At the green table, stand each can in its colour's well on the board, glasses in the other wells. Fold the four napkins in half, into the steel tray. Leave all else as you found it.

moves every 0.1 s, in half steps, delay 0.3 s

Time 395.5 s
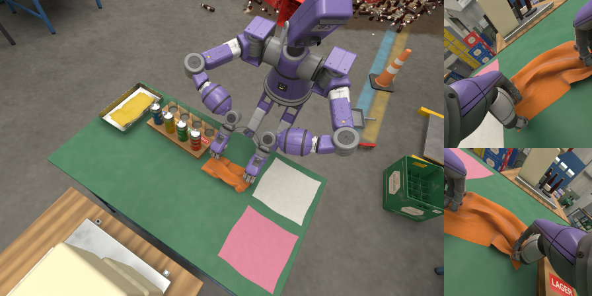C558 R512753397499600499439498421000t516541625i521557624m503550626r487547622e479679470 L548754373499600499549502587036t515485624i521433626m504436625r487435621e630681376

L500504500t500493500m500505500r500505500
Lt500493500i500499500m500505500r500505500
Lt500493500m500505500r500505500
Lt500493500m500505500r500505500
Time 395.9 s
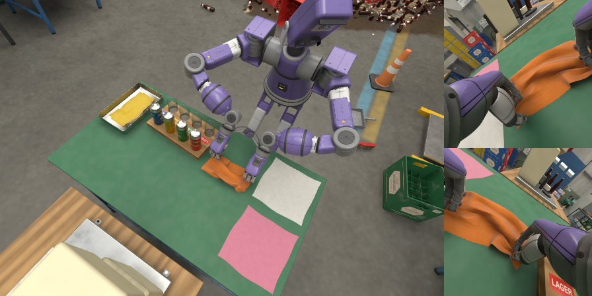C558 R512753397499600499439498421000t516541625i521557624m503550626r487547622e479679470 L548754373500600499549501587027t515480624i521435625m504441625r487441622e630681376

Lt500492500m500505500r500505500
Lt501492499i500499500m500505500r500505500
Lt501491499m500505500r500505500
L500504497t501494499m500501500r500499500
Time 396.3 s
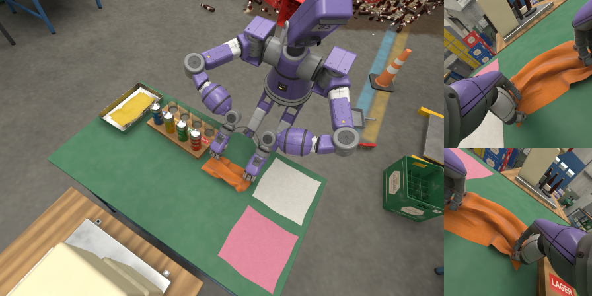C558 R512753397499600499439498421000t516541625i521557624m503550626r487547622e479679470 L548753373500600499549501587019t514475625i521434625m504446625r487447622e630681376

Lt501488497i499505499m501502498r500496500
L501502499t502481494i499510498m501504497
L501502499t502478492i499512497m501506497
hold
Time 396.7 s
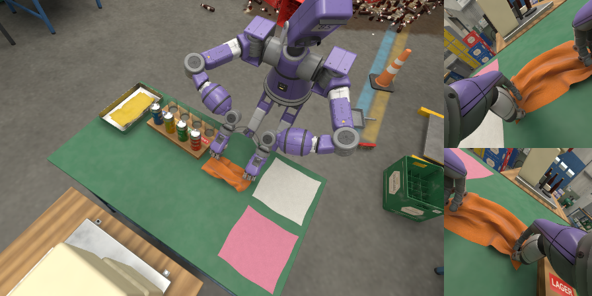C558 R512753397499600499439498421000t516541625i521557624m503549626r487547622e479679470 L548753373500600499549501587012t515469625i521434625m504450625r487451622e630681376

L500504500i500506498m500507497r500501500
hold
Lt500486495m500508497
Li500506498
Li500507498r500501500
Lt500486494m501509496
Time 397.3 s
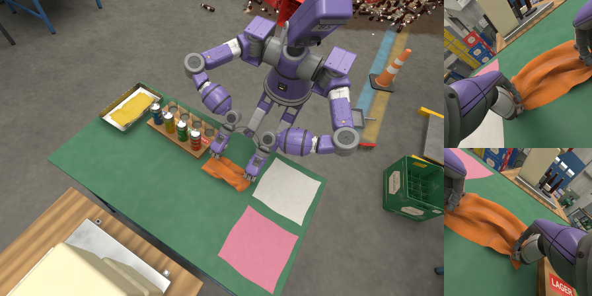C558 R512753397499600499439498421000t516541625i521557624m503550626r487547622e479679470 L548754373500600499549501587000t517459622i521441624m504450625r487448622e630681376

Lt500485494r500502500
Li500508497
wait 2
R499494499 L503498500
R496486499501498499500 L504490499500502500500
R494476497501494499500 L506480494501502499500
R494472497501494499500 L504470493503502500500m502509496
R493468496501494499500 L503466492501504501500
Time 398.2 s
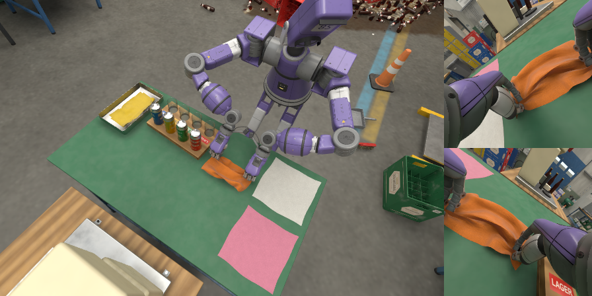C558 R512753397499600499439498421000t516541624i521557624m503550627r487547622e479678470 L548753373500600499549501587000t517458622i521441624m503450626r487450622e630681376

R493468493 L504468490500504500500
R494470492500496500500 L503468492
R494468492500494500500 L501468490500502500500
R493468493 L501468490500504500500m500510495e507476499
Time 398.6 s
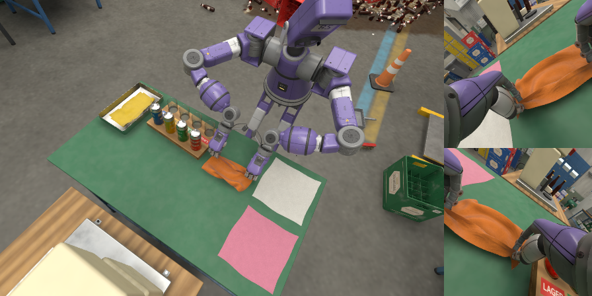C558 R511747397500600500443500418000t516542624i522557624m503550627r487547622e478674472 L549748371500600500551500586000t517459623i521441624m505450626r487450622e633677375

R493468493500496500500 L501468490e507474499
R494470492 L500470492
R494468492 L499470490
R496470493 L499468490
